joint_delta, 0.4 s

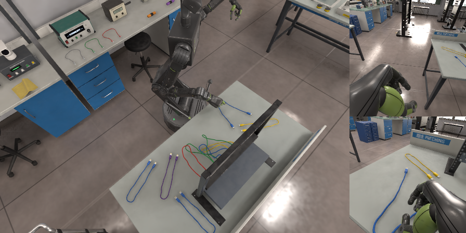R joints -23 12 24 134 38 -70 23, 345 -276 67, 21 46 -86, 93 -36 4, 11, tips 17 29 106, 18 66 108, 6 44 75, -10 40 66, -22 39 60. L joints -4 55 47 103 103 -101 10, 331 419 286, -11 -63 -77, -99 17 1, 14, tips 15 -26 124, 15 -67 125, 6 -44 74, -10 -40 66, -21 -39 60. Torso joints 449. Base. Camera 304 -1152 1322, -18 47 -87, 96 26 -6

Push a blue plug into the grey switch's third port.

R494483487532394527679499t500500500i500500500m500500500r500500499l500500500 L500499500500499500499501t500501500i499500500m500500499r500500499l500500499 T501 B500500500
